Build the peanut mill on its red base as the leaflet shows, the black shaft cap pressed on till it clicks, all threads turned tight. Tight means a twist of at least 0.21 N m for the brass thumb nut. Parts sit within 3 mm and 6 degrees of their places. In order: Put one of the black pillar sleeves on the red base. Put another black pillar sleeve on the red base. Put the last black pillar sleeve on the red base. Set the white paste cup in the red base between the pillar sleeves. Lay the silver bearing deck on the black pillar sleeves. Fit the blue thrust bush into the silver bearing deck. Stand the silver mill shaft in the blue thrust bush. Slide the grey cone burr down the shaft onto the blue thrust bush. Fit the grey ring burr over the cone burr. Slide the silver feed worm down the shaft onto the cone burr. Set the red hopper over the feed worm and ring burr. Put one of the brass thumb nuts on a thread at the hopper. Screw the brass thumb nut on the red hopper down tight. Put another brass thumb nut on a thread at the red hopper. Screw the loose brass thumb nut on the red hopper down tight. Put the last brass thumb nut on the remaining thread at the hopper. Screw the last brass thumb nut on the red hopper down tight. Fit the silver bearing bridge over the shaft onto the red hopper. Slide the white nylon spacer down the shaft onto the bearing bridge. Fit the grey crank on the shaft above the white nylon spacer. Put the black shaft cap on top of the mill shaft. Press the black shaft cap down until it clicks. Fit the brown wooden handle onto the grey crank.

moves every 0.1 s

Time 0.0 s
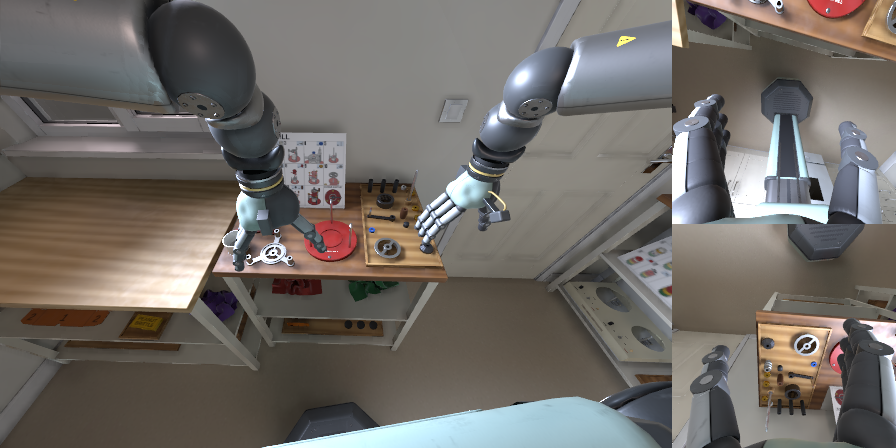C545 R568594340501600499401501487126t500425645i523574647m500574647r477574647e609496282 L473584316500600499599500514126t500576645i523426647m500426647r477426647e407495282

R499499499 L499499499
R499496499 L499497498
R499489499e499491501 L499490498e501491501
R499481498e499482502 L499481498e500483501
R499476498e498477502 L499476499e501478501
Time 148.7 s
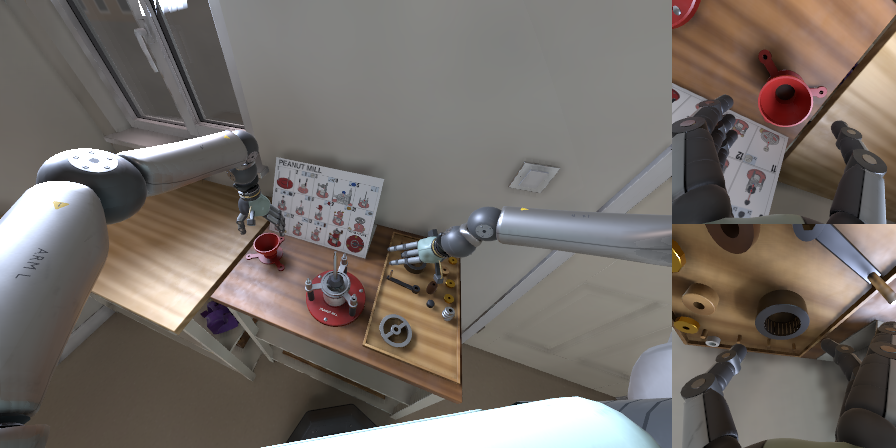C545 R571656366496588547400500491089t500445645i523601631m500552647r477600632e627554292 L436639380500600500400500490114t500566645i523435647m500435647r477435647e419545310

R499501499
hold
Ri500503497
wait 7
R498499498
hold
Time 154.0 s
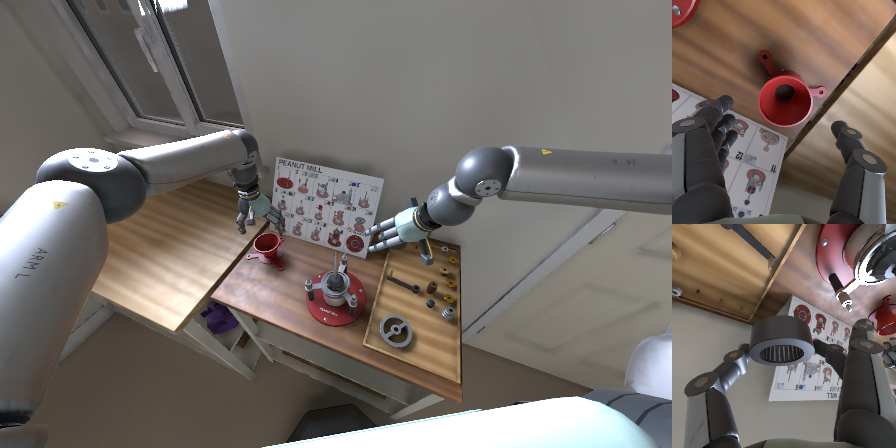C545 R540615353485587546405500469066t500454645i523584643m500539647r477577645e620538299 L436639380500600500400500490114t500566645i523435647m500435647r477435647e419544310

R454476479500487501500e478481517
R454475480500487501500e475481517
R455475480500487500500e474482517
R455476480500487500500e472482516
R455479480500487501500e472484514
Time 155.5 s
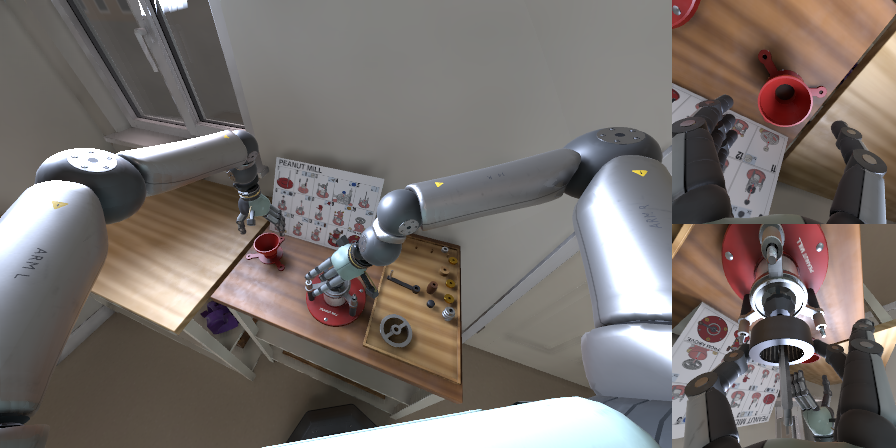C545 R500632337467587536424498435066t500454645i523584643m500539647r477577645e593541320 L436639380500600500400500490114t500566645i523435647m500435647r477435647e419544310

R501513498
R501505498
R500500498
hold
hold
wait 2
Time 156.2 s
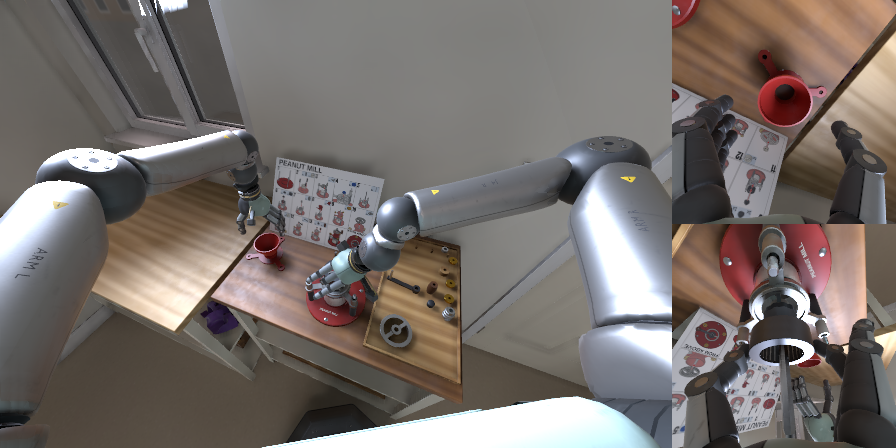C545 R500635337467587536424498435066t500454645i523584643m500539647r477577645e593545320 L436639380500600500400500490114t500566645i523435647m500435647r477435647e420544310

hold
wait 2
R499503498501500499500
R499508499502500498500
R499513499
R500515499
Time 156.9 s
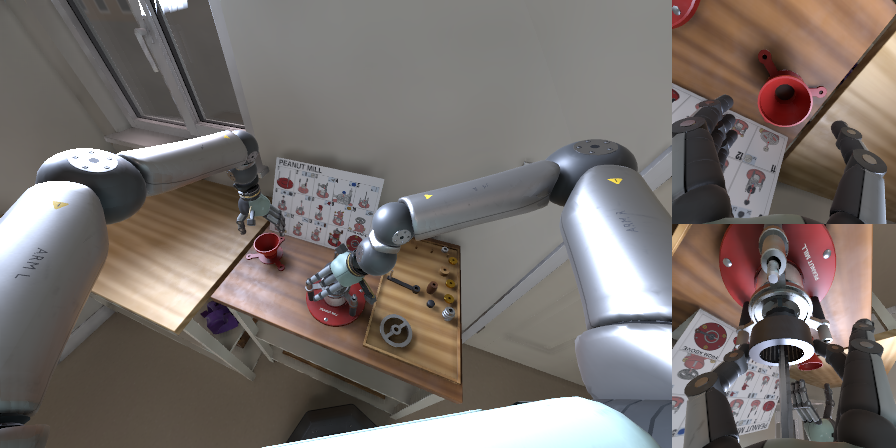C545 R500639338469587537424501435066t500454645i523584643m500539647r477577645e591547321 L436639380500600500400500490114t500566645i523435647m500435647r477435647e420544310

R501514498
R501510498
R500507498
R500505498
R500505498
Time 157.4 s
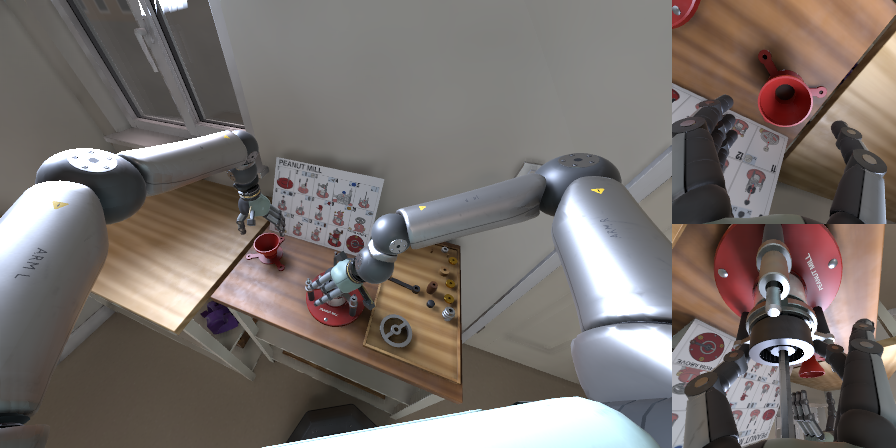C545 R500646337468587537424501435066t500454645i523584643m500539647r477577645e591552322 L436639380500600500400500490114t500566645i523435647m500435647r477435647e419544310

R500504499
R500503498
hold
hold
R501499498
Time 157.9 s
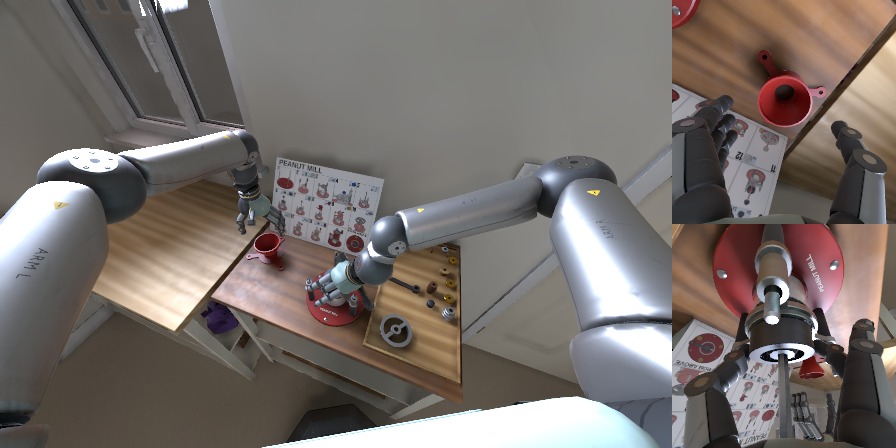C545 R500646338469587538424501435066t500455645i523584643m500539647r477577645e591553322 L436639380500600500400500490114t500566645i523435647m500435647r477435647e420544310

R501496498e501495500
R501496500
R500497501
R499497500
R499497499
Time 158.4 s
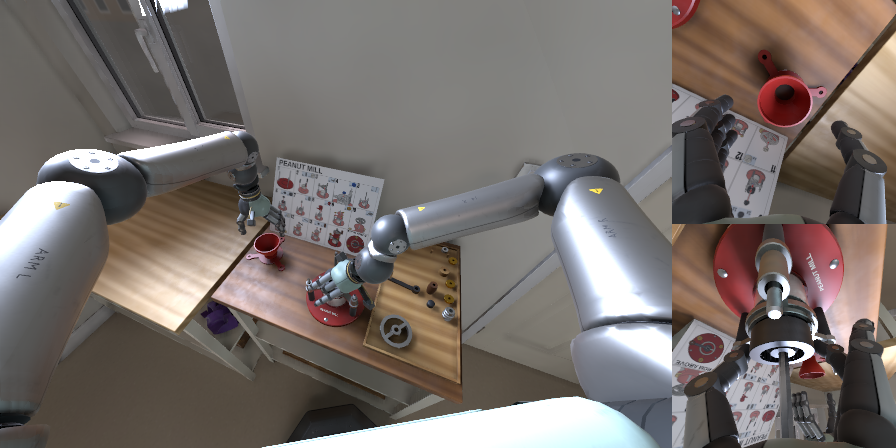C545 R500646338469587537424501435066t500455645i523584643m500539647r477577645e591552322 L436640380500600500400500490114t500566645i523435647m500435647r477435647e420545310

R498498498
R498498497
R499498496
R501497496
R502498496
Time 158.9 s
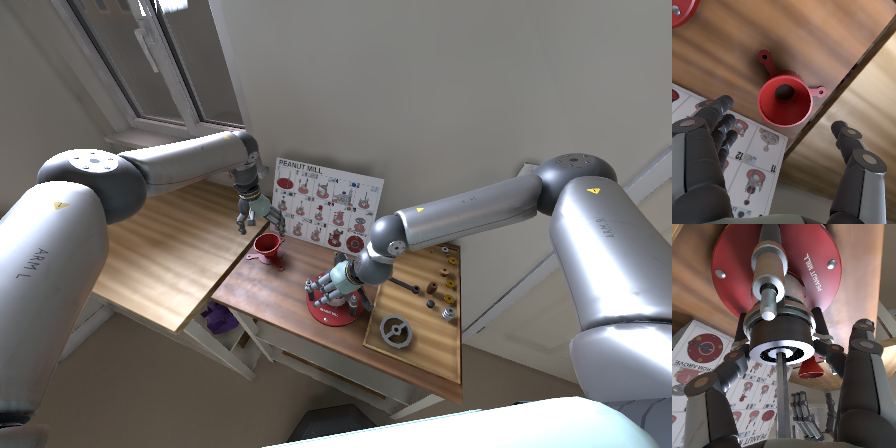C545 R500646337469587537424501435066t500455645i523584643m500539647r477577645e590552322 L436640380500600500400500490114t500566645i523435647m500435647r477435647e420545310

R502498497
R502498498
R502498500
R502498501
R501498501
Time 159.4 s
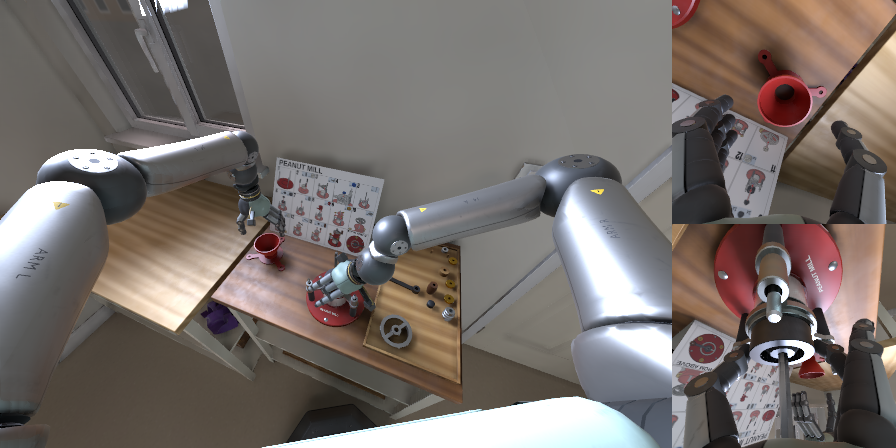C545 R501646337468587537424500435066t500455645i523584643m500539647r477577645e592552321 L436640380500600500400500490114t500566645i523435647m500435647r477435647e420545310

R500498501
hold
R499498499
R499498497
R499499497
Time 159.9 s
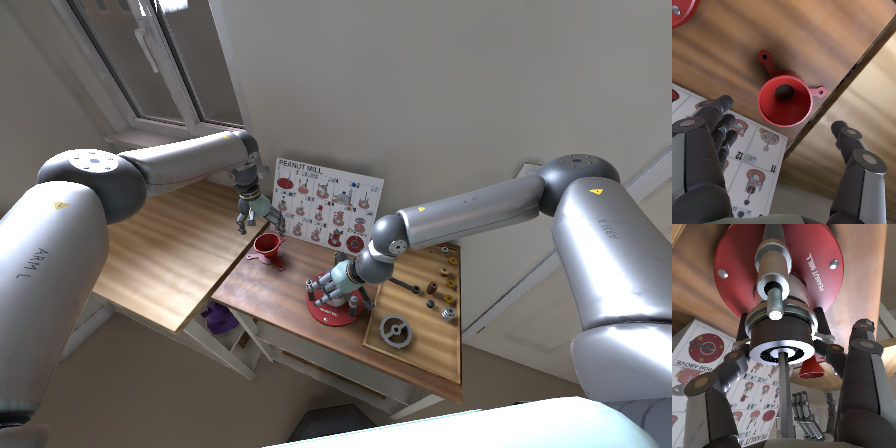C545 R500646337469587537424501435066t500455645i523584643m500539647r477577645e591552322 L436640380500600500400500490114t500566645i523435647m500435647r477435647e420545310

R500501498
R500502498
R500501498
R500500499
hold
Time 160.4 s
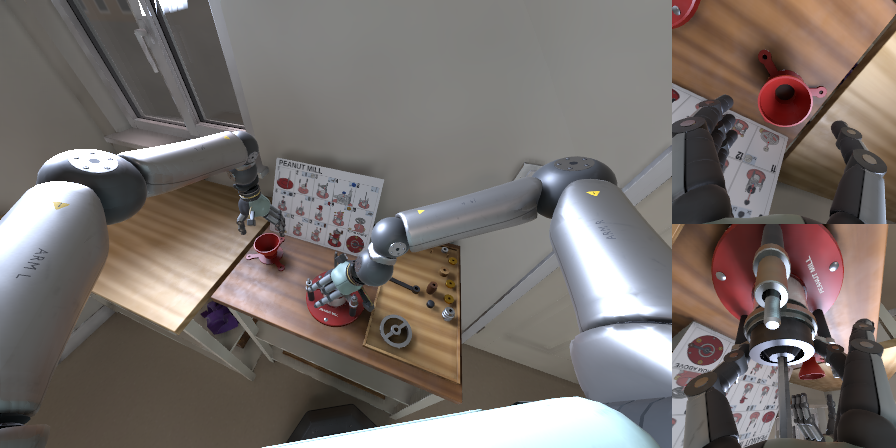C545 R500647337468587537424500435066t500455645i523584643m500539647r477577645e591553322 L436640380500600500400500490114t500566645i523435647m500435647r477435647e420545310

hold
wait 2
R500500498t500512499i500502499m500482497
Rt500501500i500501500m500500501
Rt500499500m500501500
hold
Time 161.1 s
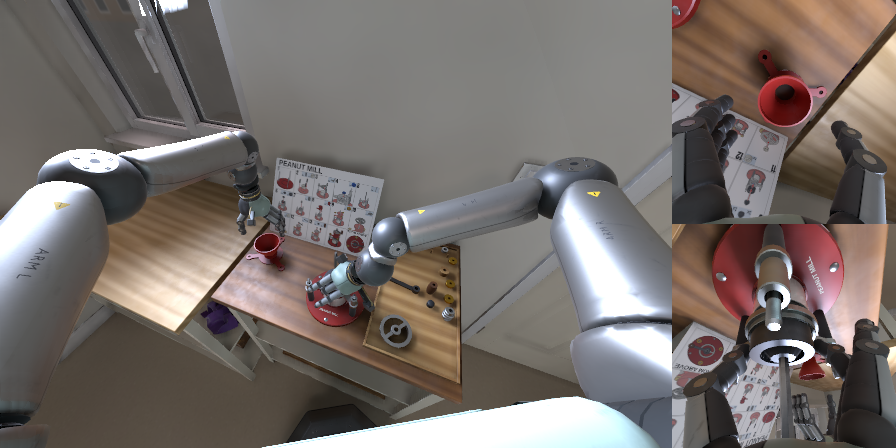C545 R500648337468587537424500435070t500453645i523584643m500541647r477577645e591553322 L436640380500600500400500490114t500566645i523435647m500435647r477435647e420545310

Rt500499500m500500499
Rm500501500r500502499
Rt500496500i500504498m500506500r500506497
Rt500491500i500511493m500511500r500513493
Rt500488500i500513491m500511500r500514492
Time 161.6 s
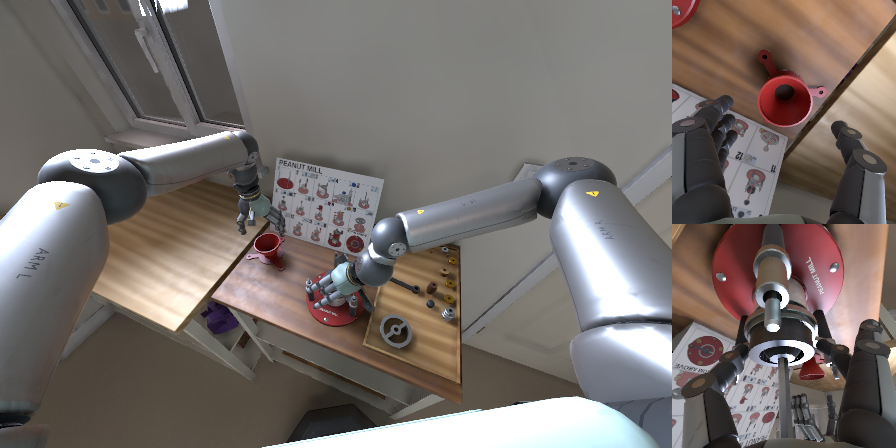C545 R500648337468587537424501435082t500448645i523590640m500548647r477585641e591553322 L436640380500600500400500490114t500566645i523435647m500435647r477435647e420545310

Rt500493500i500508494r500514492
Rt500498500r500511492
Rt500502500i500506495r500510493
Ri500507494r500507494
hold
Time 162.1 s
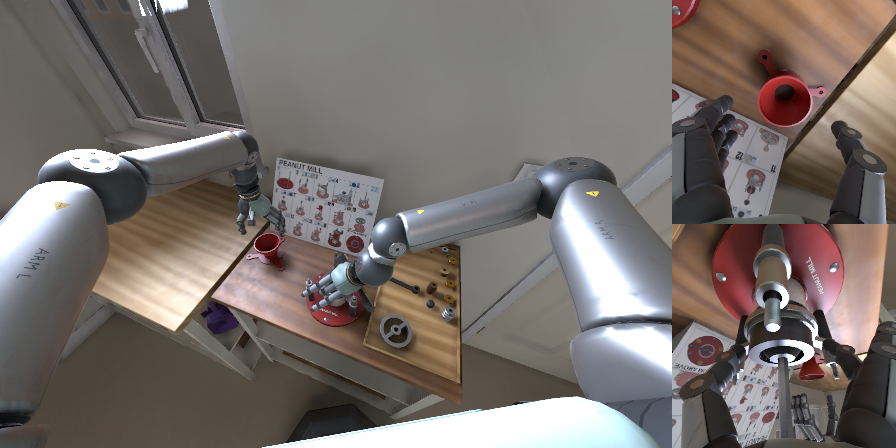C545 R500648337468587537424501435090t500445645i523601631m500553647r477601630e591553322 L436640380500600500400500490114t500566645i523435647m500435647r477435647e420545310

hold
Rr500503497
hold
Rr500504496
hold
R500500499r500504496
Rr500504496
Rr500504496
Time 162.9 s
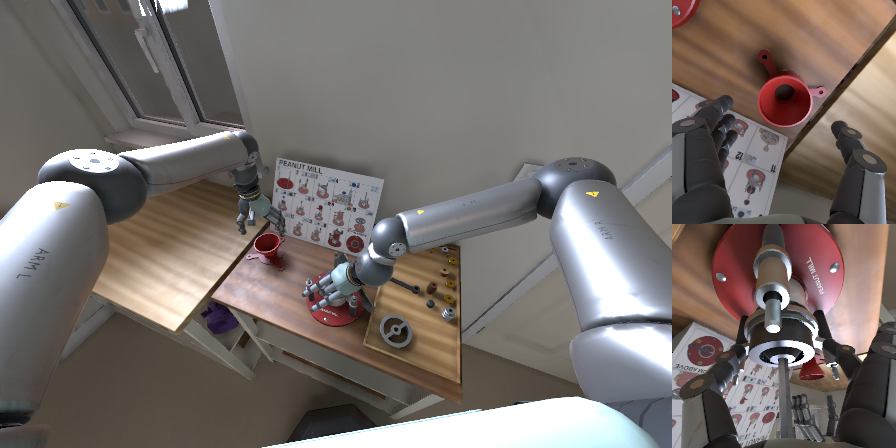C545 R500648337468587537424501435091t500445645i523601631m500553647r477599632e591553322 L436640380500600500400500490114t500566645i523435647m500435647r477435647e420545310

R500499499
hold
R500498499
R501491499
R502482498t500502500m500499500r500504497
R510470496499499499500t500503500i500501499m500496500r500503497
R520464494497498498500t500509500i500499501m500488500r500501499e518471489
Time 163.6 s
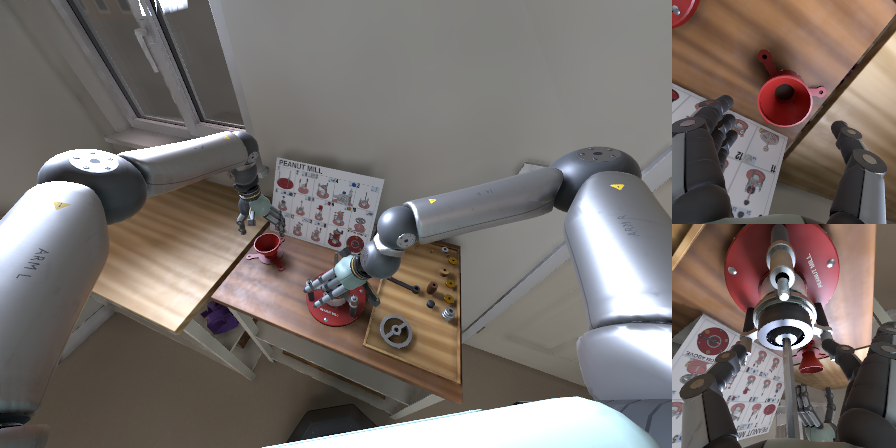C545 R504638337469588536425500434087t500446645i523601631m500551647r477601631e594548320 L436640380500600500400500490114t500566645i523435647m500435647r477435647e420545310

R534473492495497496500t500502500i500502498m500498500r500502498
R545486490494496494500t500503500i500502498m500498500
R550496490494495494500t500501500m500499500
R551501490494495494500t500502500m500496500
R550503490494495493500t500504500e532500472
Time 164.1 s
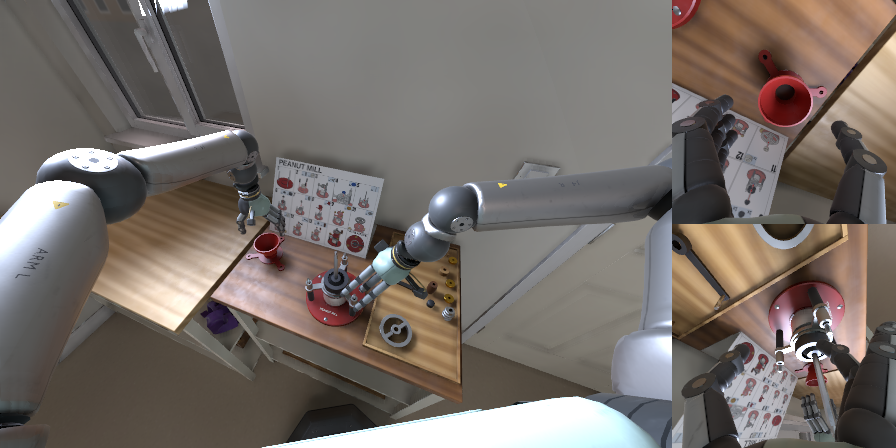C545 R529633332476594524431500428077t500450645i523600631m500545647r477603629e614542307 L436639380500600500400500490114t500566645i523435647m500435647r477435647e419544310

R549503489494495493500t500505500m500495500e528500472
R549503489494495493500m500495500e526501471
R549502490494495493500t500505500
R550502490494496492500t500507500m500495500
R550503489494496492500t500510500m500495500
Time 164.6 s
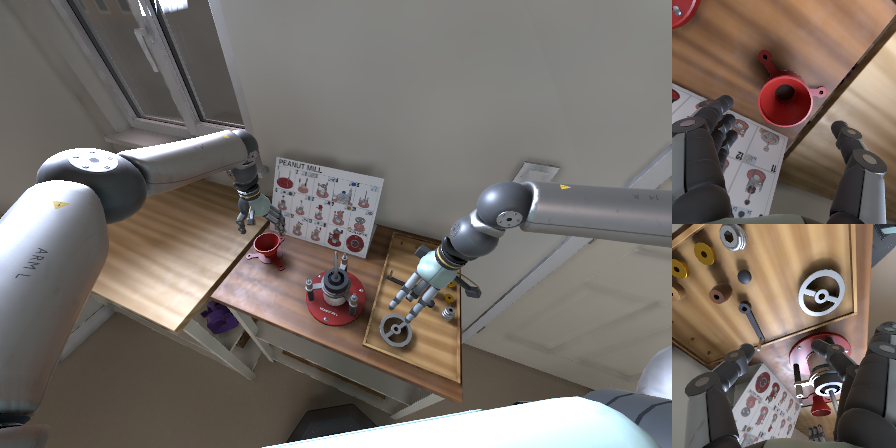C545 R557635326487599511437500422064t500457645i523600631m500539647r477603629e629543290 L436639380500600500400500490114t500566645i523435647m500435647r477435647e419544310

R550504490495495492500t500506500m500495500
R549505490495495492500t500505500m500495500
R545510490495496492500t500505500m500495500
R539517492496497493500t500505500m500495500
R527525494498498495500t500505500m500496500
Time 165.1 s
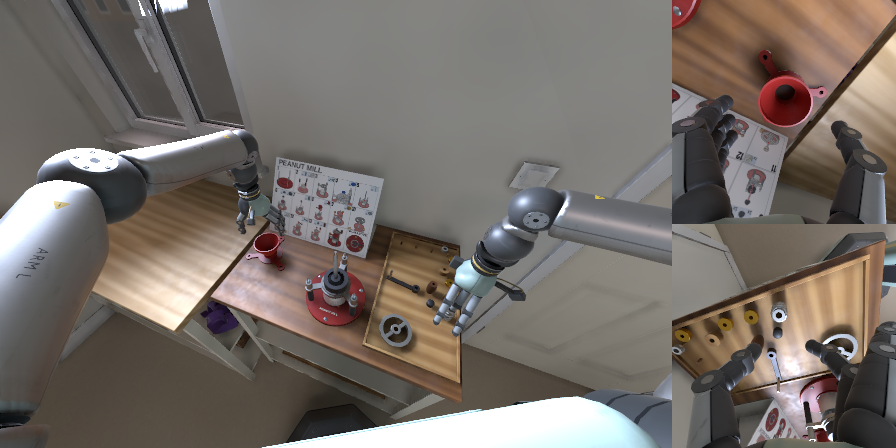C545 R582642321499600501444500417050t500465645i523600631m500532647r477603629e636549277 L436639380500600500400500490114t500566645i523435647m500435647r477435647e419544310

R515528496499499497500t500502500m500496499e498503503
R506521498t500509499i500500499m500486497r500497503
R501512499t500502500i500502498m500499500r500501500
R499505498i500504497
R499501499500500500500i500503498r500501499
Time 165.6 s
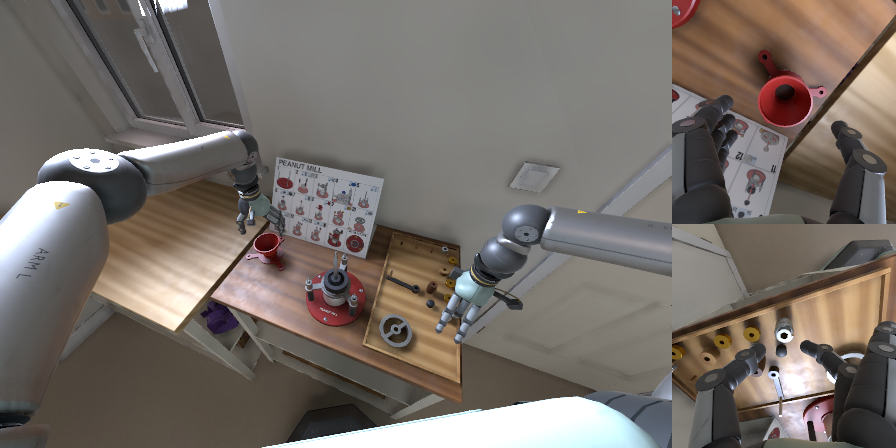C545 R585650321500600500444500417041t500469645i523601631m500528647r477602630e636550277 L436639380500600500400500490114t500566645i523435647m500435647r477435647e419544310

Ri500504496
Ri500501499
Ri500502498
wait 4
R498499499
hold
